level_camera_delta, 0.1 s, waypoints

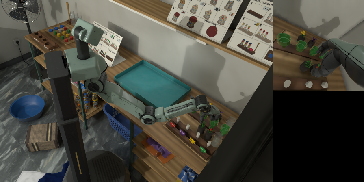R 515 1240 1085, -1 100 1, 92 1 40, 71, tips 19 11 149, 31 101 150, 8 101 150, -13 48 80. Base. Camera 1400, 2 68 74, 100 -3 0

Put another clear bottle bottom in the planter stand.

R518501477500504498500t500500500i500500500m500500500r500500500 B500500499
